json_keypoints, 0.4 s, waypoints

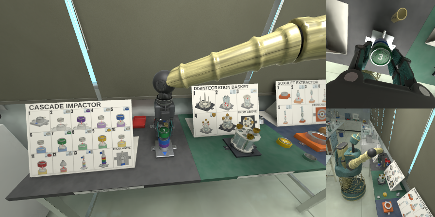R 527 61 122, 0 0 -100, 23 -97 0, 53. Base. Camera 139 12 472, 85 12 -51, 14 -99 0
{"arm": {"points": [526.9, 60.5, 242.4, 519.0, 96.6, 122.6, 535.6, 25.4, 122.3]}, "base": [0.0, 0.0, 0.000]}

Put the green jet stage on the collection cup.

{"arm": {"points": [526.6, 60.6, 222.0, 519.9, 92.8, 102.0, 534.7, 29.1, 101.9]}}
